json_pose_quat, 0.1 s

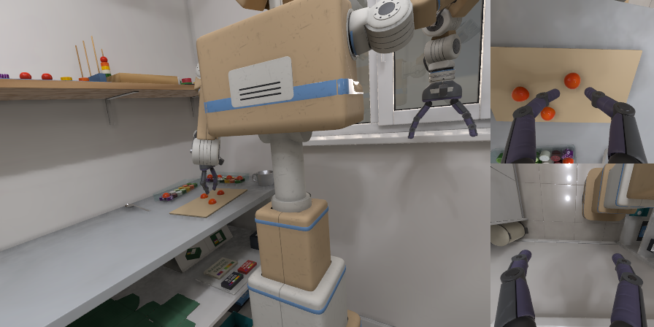R 248 -384 262, 0 0 -100, 0 100 0, 126, tips 0 -74 146, 0 74 147. L 91 441 75, 0 0 -100, -98 -19 0, 39, tips 0 28 146, 0 -28 147. Base. Camera -714 -370 381, 79 59 -18, 58 -81 -12
{"right": {"position": [0.248, -0.384, 0.262], "rotation": [0.001, 0.000, -1.000, -0.001], "gripper": 0.126, "thumb": [0.000, -0.074, 0.146], "index": [0.000, 0.074, 0.147]}, "left": {"position": [0.091, 0.441, 0.075], "rotation": [0.000, -0.772, 0.635, 0.002], "gripper": 0.039, "thumb": [0.000, 0.028, 0.146], "index": [0.000, -0.028, 0.147]}, "base": [0.000, 0.000, 0.000]}

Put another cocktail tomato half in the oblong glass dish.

{"right": {"position": [0.248, -0.383, 0.262]}, "left": {"position": [0.091, 0.442, 0.074], "rotation": [0.000, -0.772, 0.636, 0.001], "gripper": 0.041, "thumb": [0.000, 0.030, 0.146], "index": [0.000, -0.029, 0.147]}}
